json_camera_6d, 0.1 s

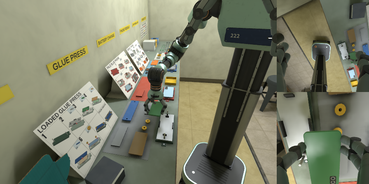R 99 115 912, 3 89 45, -96 -10 26, 65, tips 0 -41 145, 12 41 146, -12 41 147. L 165 -96 285, 6 86 51, -78 -28 56, 126, tips 0 75 145, 12 -74 147, -12 -74 147. Base. Camera 663, -5 -86 -51
{"right": {"position": [0.099, 0.115, 0.912], "rotation": [-0.279, 0.442, -0.852, -0.960, -0.104, 0.260], "gripper": 0.065, "thumb": [0.000, -0.041, 0.145], "index": [0.012, 0.041, 0.146], "middle": [-0.012, 0.041, 0.147]}, "left": {"position": [0.165, -0.096, 0.285], "rotation": [-0.627, 0.429, -0.650, -0.777, -0.283, 0.562], "gripper": 0.126, "thumb": [0.000, 0.075, 0.145], "index": [0.012, -0.074, 0.147], "middle": [-0.012, -0.074, 0.147]}, "base": [0.000, 0.000, 0.000]}

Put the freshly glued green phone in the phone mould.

{"right": {"position": [0.126, 0.139, 0.872], "rotation": [-0.262, 0.465, -0.845, -0.964, -0.095, 0.246], "gripper": 0.050, "thumb": [0.000, -0.009, 0.137], "index": [0.012, 0.015, 0.142], "middle": [-0.012, 0.014, 0.142]}, "left": {"position": [0.165, -0.096, 0.285], "rotation": [-0.627, 0.429, -0.650, -0.777, -0.284, 0.562], "gripper": 0.126, "thumb": [0.000, 0.075, 0.145], "index": [0.012, -0.074, 0.147], "middle": [-0.012, -0.074, 0.147]}, "base": [0.000, 0.000, 0.000]}
